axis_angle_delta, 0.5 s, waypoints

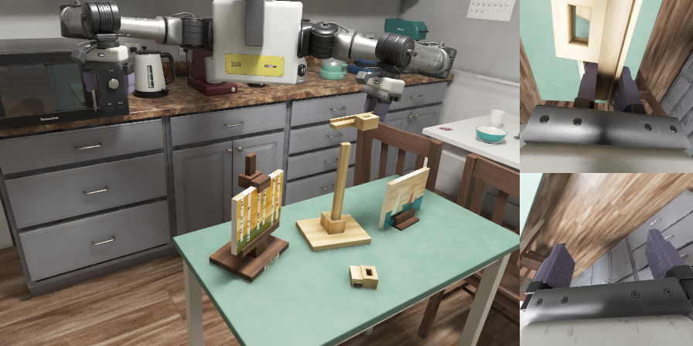R 510 -330 395, 0 0 -100, 0 -100 0, 94. L 441 372 348, 8 -15 -98, -83 -56 2, 24. Base. Camera 1500 172 654, -90 -9 -43, -11 99 4

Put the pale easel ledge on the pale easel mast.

right position: 0.0 0.0 0.0
left position: 3.0 -3.4 -3.6; rotation: -0.11 -0.18 -0.98 12.3; gripper: 1.4
base: 0.0 0.0 0.0
